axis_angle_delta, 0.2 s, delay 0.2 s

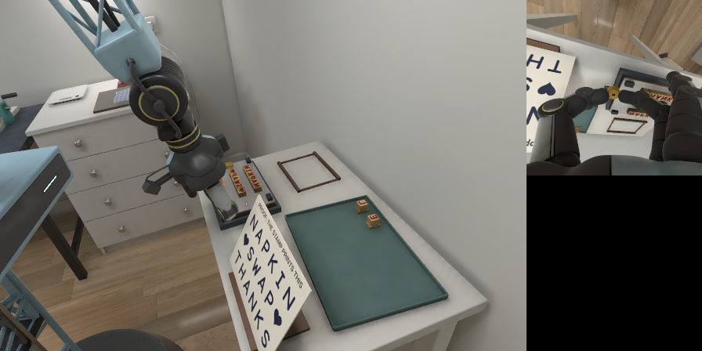R 492 125 79, 14 15 -98, -45 89 7, 14, tips 0 -21 158, 30 95 176, 0 17 160, -30 95 176. Base. Camera 583 -400 502, 1 82 -57, 99 -9 -12

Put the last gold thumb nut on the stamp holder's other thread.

position: 3.7 3.7 0.0; rotation: 0.00 0.00 1.00 38.0; gripper: 0.0; thumb: 0.0 0.4 -0.2; index: 0.0 0.0 0.0; middle: 0.0 -0.7 -0.4; ring: 0.0 0.0 0.0
base: 0.0 0.0 0.0
